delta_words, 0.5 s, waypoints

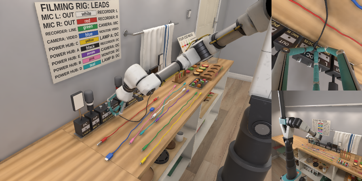R -122 550 812, -42 85 30, -59 0 -81, 8, tips 0 -19 197, 6 3 199, -6 1 199. Base. Camera 600, 0 46 89, 100 0 0

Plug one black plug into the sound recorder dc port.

R right 1 down 3 away 4 tipaway 0 open 8t500495502i499500500m494506503 B500500500
